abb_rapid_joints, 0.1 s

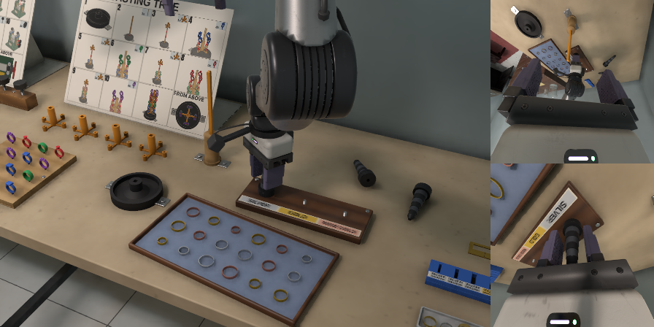R joints -30 13 -22 97 0 -64 66, 131 -189 59, 0 0 -100, 66 75 -1, 36. L joints 23 20 -62 118 46 -102 117, 279 14 319, -20 -18 -96, 67 -74 0, 94. Torso joints 726. Base. Camera -669 -430 670, 77 27 -57, 34 -94 0
T_ROB_R: MoveAbsJ [-30.5,13.2,-21.6,97.1,-0.4,-64.4,66.3], vmax, fine, tool0;
T_ROB_R: g_MoveTo 36.2;
T_ROB_L: MoveAbsJ [23.1,20.4,-62.3,118.3,46.2,-101.9,117.1], vmax, fine, tool0;
T_ROB_L: g_MoveTo 94.0;
Set_torso [725.8];
Set_base [0.0,0.0,0.0];

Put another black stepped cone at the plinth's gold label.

T_ROB_R: MoveAbsJ [-30.9,17.7,-25.2,104.1,0.9,-69.1,59.6], vmax, fine, tool0;
Set_base [-0.1,0.1,0.0];
